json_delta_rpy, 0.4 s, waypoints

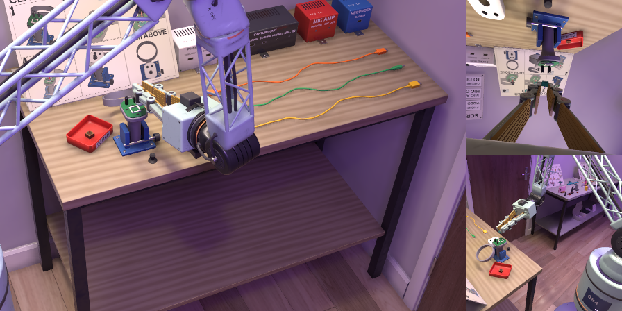R 297 -555 188, 95 21 -22, -18 98 12, 16. Base. Camera -1044 -53 1342, 63 -36 -69, -43 -90 7

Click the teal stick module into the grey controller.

{"arm": {"position": {"x": -0.1, "y": 16.1, "z": -28.3}, "rotation": {"roll": -4.6, "pitch": -13.8, "yaw": -10.5}, "grip": 0.00}}
